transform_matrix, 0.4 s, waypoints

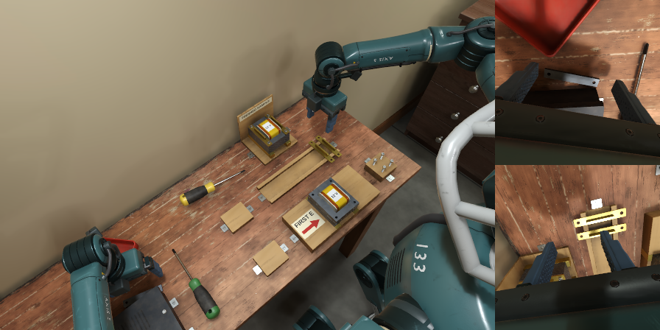R 516 -175 95, 0 0 -100, -100 1 0, 62. L 479 451 51, -1 -2 -100, -28 -96 2, 104. Base. Camera 143 298 787, 47 -28 -84, -61 -78 -9
right matrix: -0.009 -1.000 0.002 0.516 -1.000 0.009 0.001 -0.175 -0.001 -0.002 -1.000 0.095; gripper: 0.062
left matrix: 0.959 -0.282 -0.012 0.479 -0.282 -0.959 -0.021 0.451 -0.006 0.023 -1.000 0.051; gripper: 0.104
base: 0.000 0.000 0.000

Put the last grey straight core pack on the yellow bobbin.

left matrix: 0.963 -0.271 -0.007 0.467 -0.271 -0.963 -0.016 0.459 -0.003 0.017 -1.000 0.012
